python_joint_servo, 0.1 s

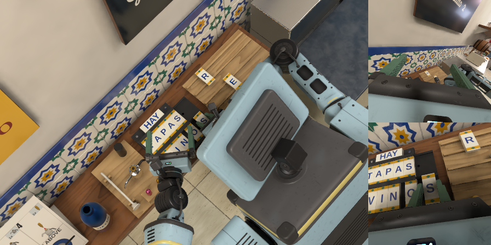R joints 112 18 -100 119 -144 93 104, 502 -25 36, 72 0 -70, 0 -100 1, 34. L joints 35 128 19 140 0 -7 -38, 429 153 405, 72 -68 -12, -68 -73 10, 110. Torso joints 408. Base. Camera -101 394 1887, 33 -18 -93, -72 -69 -12
right.servo_j([1.958, 0.318, -1.752, 2.079, -2.513, 1.621, 1.814])
right.gripper.move(0.034)
left.servo_j([0.602, 2.228, 0.338, 2.435, -0.003, -0.123, -0.666])
left.gripper.move(0.110)
torso.move(0.408)
base.move(0.000, 0.000, 0.000)

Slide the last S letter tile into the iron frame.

right.servo_j([1.951, 0.316, -1.754, 2.077, -2.511, 1.620, 1.813])
right.gripper.move(0.025)
left.servo_j([0.603, 2.226, 0.337, 2.435, -0.004, -0.122, -0.666])
